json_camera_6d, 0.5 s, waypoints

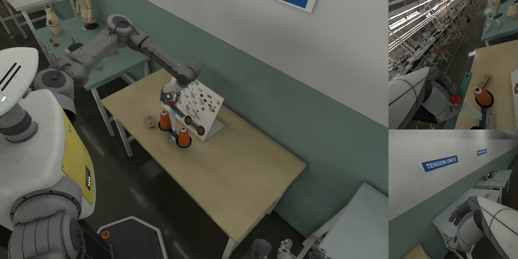R 228 253 509, 28 -13 95, 93 28 -24, 36, tips 14 24 134, 26 77 136, 7 77 135, -11 43 71. L -118 -144 1250, 1 65 76, 100 2 -3, 20, tips 15 -31 134, 25 -66 135, 5 -68 135, -11 -46 60. Base. Camera 1192, 0 -64 -77
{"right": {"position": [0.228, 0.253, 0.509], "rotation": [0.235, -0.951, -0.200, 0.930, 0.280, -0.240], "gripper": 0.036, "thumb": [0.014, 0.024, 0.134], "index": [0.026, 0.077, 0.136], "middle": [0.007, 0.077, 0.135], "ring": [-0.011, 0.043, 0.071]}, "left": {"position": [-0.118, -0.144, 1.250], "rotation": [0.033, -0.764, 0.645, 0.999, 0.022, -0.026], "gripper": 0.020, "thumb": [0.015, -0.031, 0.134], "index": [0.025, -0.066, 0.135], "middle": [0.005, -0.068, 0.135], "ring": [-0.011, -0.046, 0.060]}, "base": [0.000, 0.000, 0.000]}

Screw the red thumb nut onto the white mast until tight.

{"right": {"position": [0.228, 0.253, 0.509], "rotation": [0.238, -0.952, -0.190, 0.930, 0.280, -0.238], "gripper": 0.036, "thumb": [0.014, 0.023, 0.134], "index": [0.026, 0.077, 0.136], "middle": [0.007, 0.076, 0.135], "ring": [-0.011, 0.043, 0.071]}, "left": {"position": [-0.119, -0.145, 1.250], "rotation": [0.040, -0.764, 0.644, 0.999, 0.026, -0.032], "gripper": 0.025, "thumb": [0.015, -0.027, 0.133], "index": [0.024, -0.070, 0.136], "middle": [0.005, -0.071, 0.135], "ring": [-0.011, -0.046, 0.060]}, "base": [0.000, 0.000, 0.000]}
